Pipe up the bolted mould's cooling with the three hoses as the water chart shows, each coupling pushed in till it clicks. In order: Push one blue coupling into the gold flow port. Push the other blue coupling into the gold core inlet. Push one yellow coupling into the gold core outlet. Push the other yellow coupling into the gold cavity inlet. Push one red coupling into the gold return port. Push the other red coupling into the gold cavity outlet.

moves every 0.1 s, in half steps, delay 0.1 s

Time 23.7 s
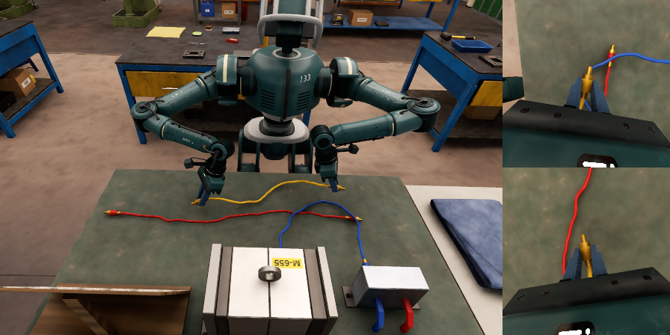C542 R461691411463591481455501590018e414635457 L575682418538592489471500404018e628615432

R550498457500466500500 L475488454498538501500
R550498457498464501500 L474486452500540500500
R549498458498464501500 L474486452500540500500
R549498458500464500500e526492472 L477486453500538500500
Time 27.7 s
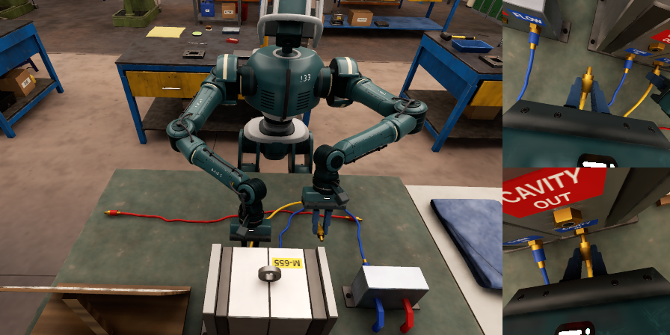C542 R502692355499591458400500502018e449634430 L551673367499592460400500501018e615613426

R500498490
R497498490
R499498491
hold
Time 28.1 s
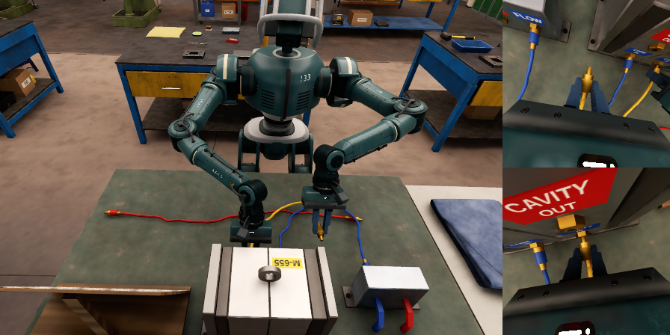C542 R503692354499591459400500502018e450634430 L551673367499592460400500501018e615613426

hold
R497498490
R498498487
R498498484
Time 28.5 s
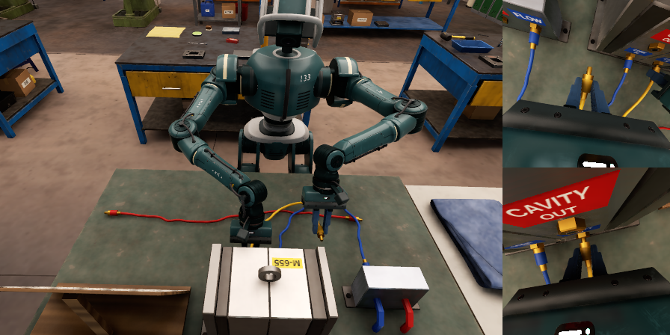C542 R503692353500591459400500502018e450634429 L551673367499592460400500501018e615613426

R498498484
R497498482
R498496480
R498496477
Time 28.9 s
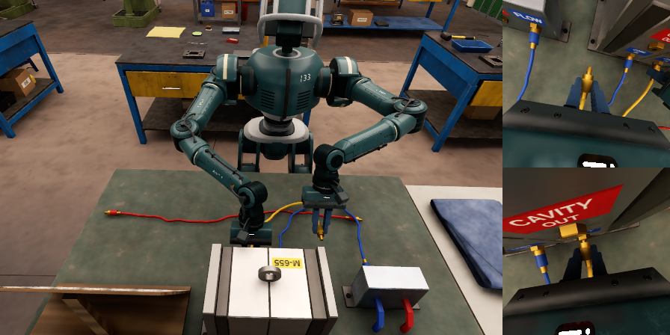C542 R503691353499592460400500502018e451634429 L551673367499592460400500501018e615613426

R497496475
hold
hold
R499496488
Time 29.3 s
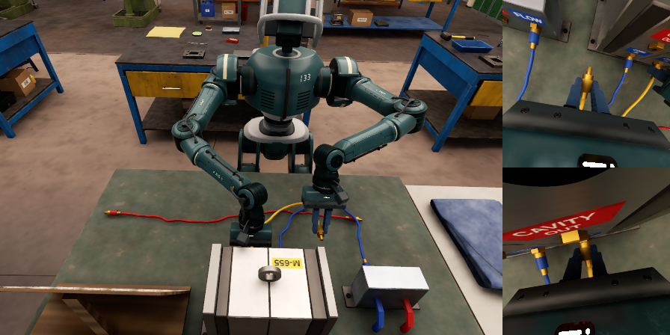C542 R503691352499592460400500502018e453634429 L551673367499592460400500501018e615613426

R499498496e491490501
R498498501494500499500e487490502
R499498506e490498503 Le498492501
hold
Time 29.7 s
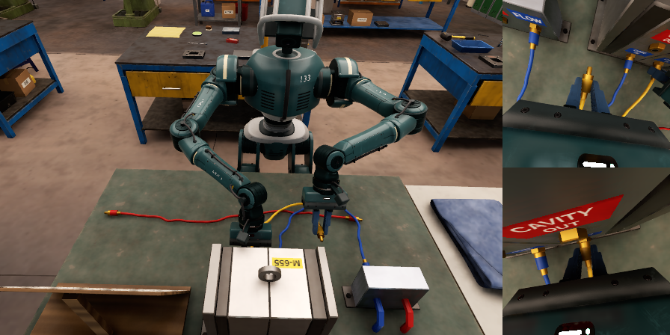C542 R503692352500591458400501502018e451633429 L551673366499592461400500501018e615613426

hold
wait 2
R501498502500500500500
hold
hold
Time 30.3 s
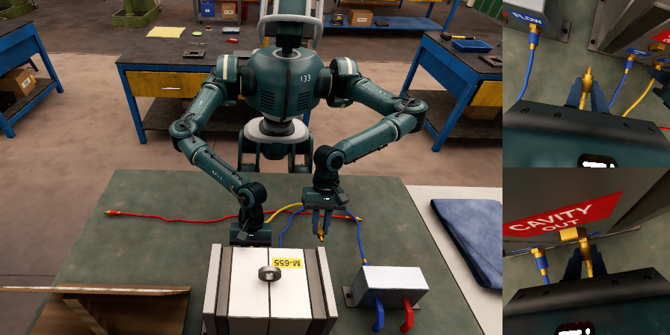C542 R503692352500591458400501502018e451634429 L551673366499592461400500501018e615612427

R500498503
R500500500
hold
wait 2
R500500500500500500527
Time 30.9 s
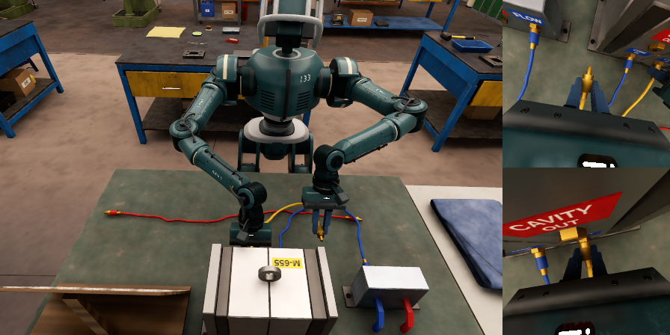C542 R503692352500591458400501502018e451634429 L551673367499592460400500501018e615612427

hold
hold
hold
hold
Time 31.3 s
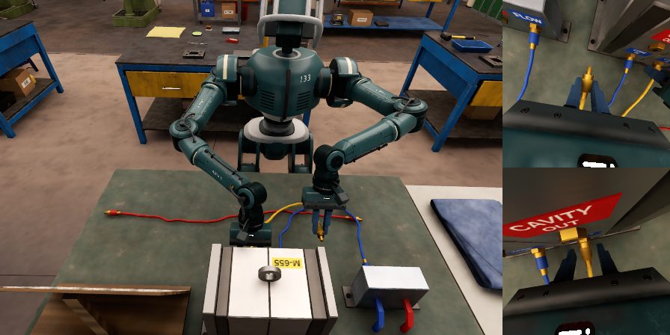C542 R503692352500591458400501502044e451634429 L551673367499592460400500501018e615612427

hold
R501494504 L497500500
R500476514 L487500502
R494454526500502500500 L476500505
R481444535500506500500 L472500505
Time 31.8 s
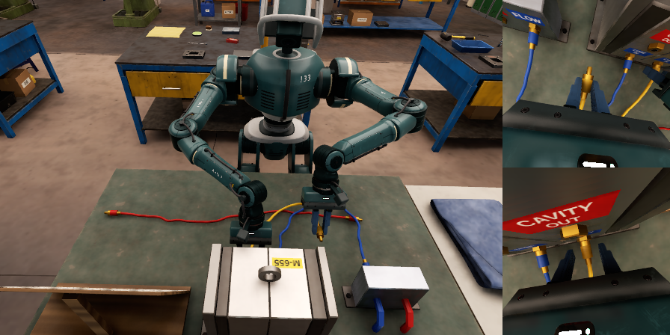C542 R503690353500591458400501502045e450633429 L550673367499592461400500501018e614612426

R462446539500512500500 L472500502
R436466541500520500500 L473500500
R414480538500528500500e437484532 L468500500
R402490538502530499500 L458502500
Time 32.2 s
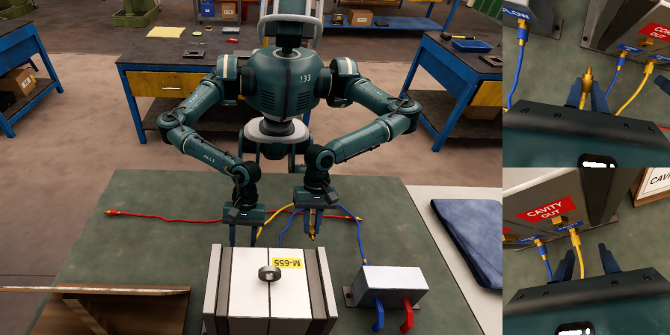C542 R495679361496590457400501510045e440629433 L544673367499592460400500501018e610612425

R403492537502530499500 L447502498
R402494538500532500500 L423504495
R408494536500530500500 L407504490
R422494531501524502500 L417504480
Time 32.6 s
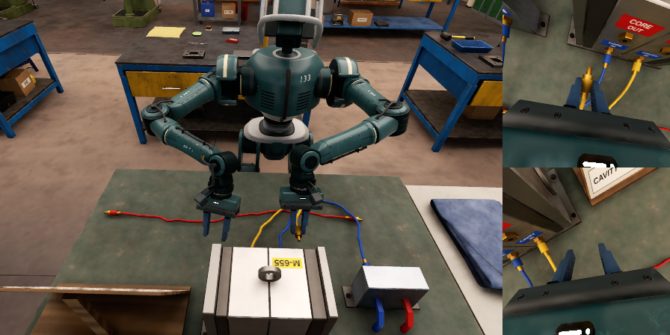C542 R475677368487591459405501531045e427627442 L533673367499592461400500501018e599613423

R443494523501518502500e469490529 L446502472500500500500
R468496513500512500500 L474500474
R483498507 L493500483
L500498493
